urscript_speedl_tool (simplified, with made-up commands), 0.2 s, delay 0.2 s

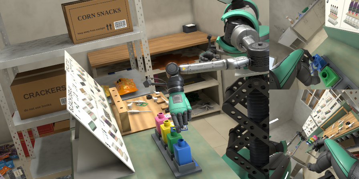R 343 524 1707, 28 1 -96, -96 1 -28, 51, tips 15 14 124, 24 80 126, 6 80 125, -10 40 66, -21 39 60. L 63 567 1045, -1 100 -1, 1 1 100, 20, tips 17 -22 107, 17 -70 107, 6 -45 65, -10 -42 58, -22 -41 52. Base. Camera 707, -6 34 94, 99 17 0

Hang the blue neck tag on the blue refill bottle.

right: speedl(in_tool([0.000, 0.000, 0.000, 0.00, 0.00, 0.00]), a=5)
right: rq_move(120)
right: set_thumb([0.000, 0.000, 0.000])
right: set_index([0.000, 0.000, 0.000])
right: set_middle([0.000, 0.000, 0.000])
right: set_ring([0.000, 0.000, 0.000])
right: set_little([0.000, 0.000, 0.000])
left: speedl(in_tool([0.000, -0.039, 0.026, 0.00, 0.04, -0.19]), a=5)
left: rq_move(240)
left: set_thumb([0.000, 0.000, 0.000])
left: set_index([0.000, 0.000, 0.000])
left: set_middle([0.000, 0.000, 0.000])
left: set_ring([0.000, 0.000, 0.000])
left: set_little([0.000, 0.000, 0.000])
set_base([0.000, 0.000, 0.00])
